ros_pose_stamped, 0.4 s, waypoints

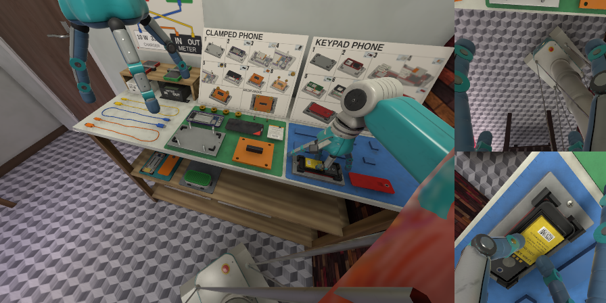R 228 -416 43, 0 0 -100, 67 -74 0, 20, tips 0 -16 123, 87 0 116, 0 17 124, -80 0 120. L 416 -47 302, 0 0 -100, 0 -100 0, 126, tips 0 73 123, 73 0 123, 0 -73 123, -73 0 123. Base. Camera 141 -40 417, 55 -33 -77, -52 -85 0
right_pose: {position: {x: 0.2278, y: -0.4164, z: 0.0433}, orientation: {x: -0.933, y: -0.359, z: 0.000, w: 0.002}}
right_gripper: {position: 0.0204}
right_thumb: {thumb_x: 0.0000, thumb_y: -0.0164, thumb_z: 0.1234}
right_index: {index_x: 0.0866, index_y: 0.0000, index_z: 0.1164}
right_middle: {middle_x: 0.0000, middle_y: 0.0174, middle_z: 0.1235}
right_ring: {ring_x: -0.0798, ring_y: 0.0000, ring_z: 0.1197}
left_pose: {position: {x: 0.4160, y: -0.0465, z: 0.3016}, orientation: {x: 1.000, y: 0.000, z: -0.001, w: 0.000}}
left_gripper: {position: 0.1261}
left_thumb: {thumb_x: 0.0000, thumb_y: 0.0727, thumb_z: 0.1231}
left_index: {index_x: 0.0728, index_y: 0.0000, index_z: 0.1231}
left_middle: {middle_x: 0.0000, middle_y: -0.0728, middle_z: 0.1231}
left_ring: {ring_x: -0.0728, ring_y: 0.0000, ring_z: 0.1231}
base: {forward: 0.0000, left: 0.0000, turn_left: 0.000}

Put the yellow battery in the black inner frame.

right_pose: {position: {x: 0.2275, y: -0.4159, z: 0.0372}, orientation: {x: -0.933, y: -0.359, z: 0.000, w: 0.002}}
right_gripper: {position: 0.0059}
right_thumb: {thumb_x: 0.0000, thumb_y: -0.0114, thumb_z: 0.1204}
right_index: {index_x: 0.0865, index_y: 0.0000, index_z: 0.1165}
right_middle: {middle_x: 0.0000, middle_y: 0.0094, middle_z: 0.1195}
right_ring: {ring_x: -0.0808, ring_y: 0.0000, ring_z: 0.1197}
left_pose: {position: {x: 0.4159, y: -0.0466, z: 0.3016}, orientation: {x: 1.000, y: 0.000, z: 0.000, w: 0.000}}
